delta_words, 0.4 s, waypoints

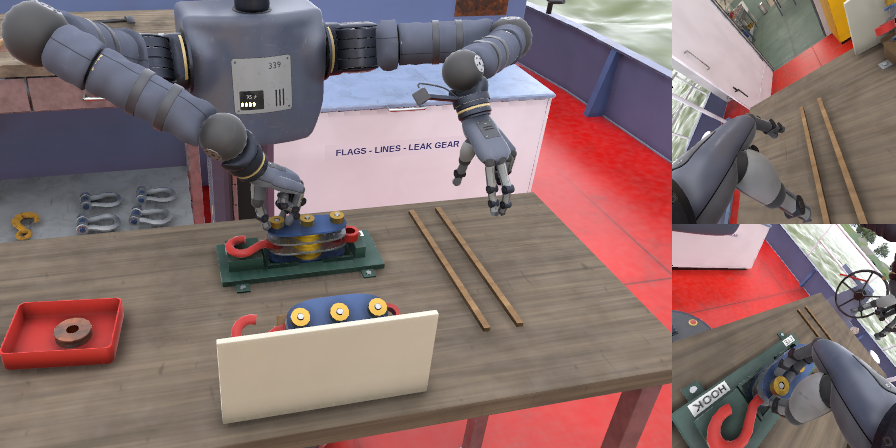R -82 639 1010, 0 100 0, 80 0 60, 24, tips 15 27 124, 25 66 126, 6 66 126, -10 43 56, -22 42 51. L 280 591 1043, 1 100 -2, -48 2 88, 96, tips 16 12 123, 24 -106 124, 7 -106 126, -10 -40 66, -21 -39 60. Base. Camera 734, 2 54 84, 100 -4 0

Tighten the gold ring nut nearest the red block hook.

R right 0 ccw 44 open 7t500497500i499504500m500504500r500498506l501497507 L right 1t500500500i500500500m500500500r500500500l500500500 B500500500
